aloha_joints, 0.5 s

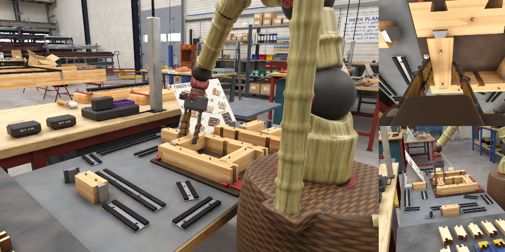R joints 10 19 38 82 20 49 53, 596 -27 81, -6 27 -96, -98 -22 0, 49. Torso joints 208. Base. Camera -278 592 436, 78 -56 -27, -58 -82 0
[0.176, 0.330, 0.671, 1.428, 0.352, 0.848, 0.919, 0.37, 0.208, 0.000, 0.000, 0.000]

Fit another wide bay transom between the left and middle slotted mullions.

[0.176, 0.346, 0.679, 1.421, 0.357, 0.832, 0.912, 0.48, 0.208, 0.000, 0.000, 0.000]
